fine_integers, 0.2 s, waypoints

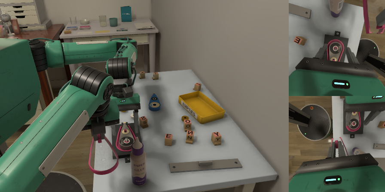R 482 -53 142, -18 28 -94, 86 51 -1, 10. L 522 56 79, 13 -32 -94, -93 -37 0, 64. Base. Camera 734 -500 560, -21 84 -51, 97 24 -2
48183,-5259,14203,-14003,-24615,-2267,951,52225,5634,7943,24128,-16274,4373,6420,0,0,0

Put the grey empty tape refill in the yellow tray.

48182,-5255,14213,-14005,-24620,-2268,784,52135,5769,7457,24129,-16272,4378,6420,2,6,3
